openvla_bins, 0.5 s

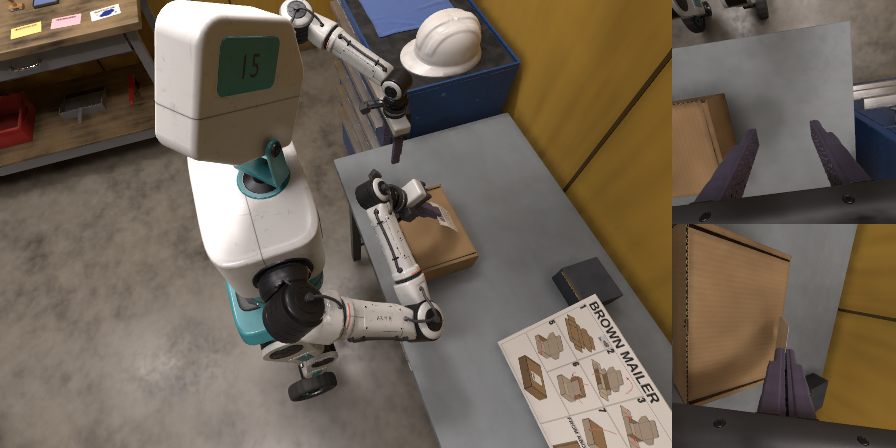R 266 -30 1091, 72 15 68, 64 -55 -55, 0. L 169 -226 1247, 6 49 87, -29 -83 48, 66. Base. Camera 1928, -6 -49 -87

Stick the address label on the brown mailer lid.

129 136 143 128 127 127 1 128 128 128 128 128 128 132 128 128 128
